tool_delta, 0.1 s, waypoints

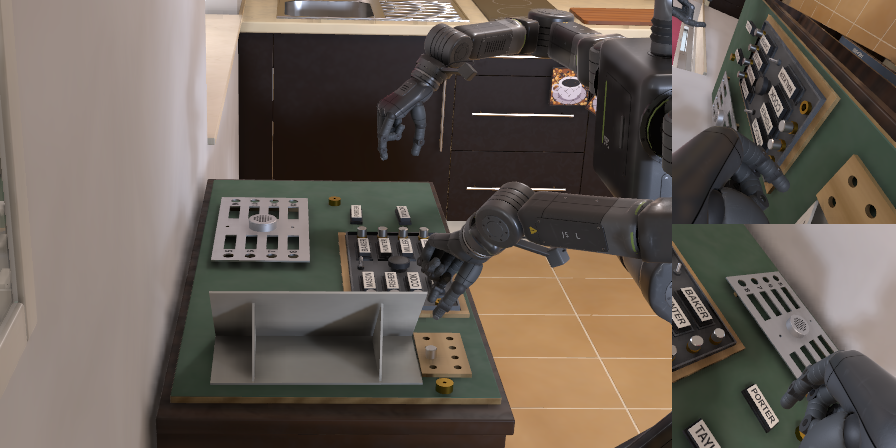R 140 659 2062, -1 100 0, -89 -1 -46, 35, tips 15 12 125, 15 81 126, 6 44 74, -10 40 66, -21 39 59. L 169 719 1514, -44 90 -2, 5 0 -100, 24, tips 15 -19 124, 15 -73 126, 7 -43 74, -10 -40 66, -22 -39 59. Base. Camera 804, 1 37 93, 100 -3 0

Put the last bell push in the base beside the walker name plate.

R500500500500500500499t500498500i500500500m500500499r500500500l500500500 L503540510519482532499t500501500i501500500m500500500r500500500l500500500 B500500500
